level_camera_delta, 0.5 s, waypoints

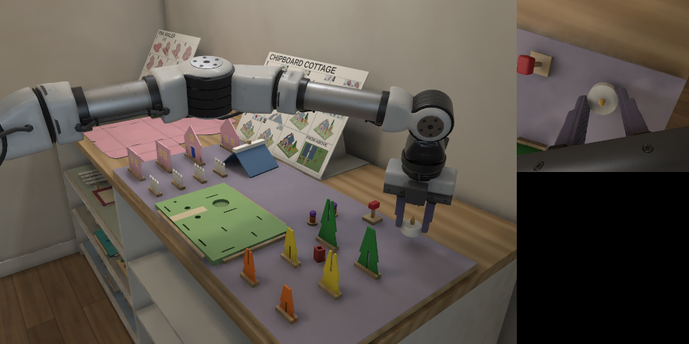R 284 414 676, 8 98 19, 91 1 -42, 35. Base. Camera 481, 0 42 91, 100 1 0

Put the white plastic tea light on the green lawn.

R309475574499499500497 B500500500
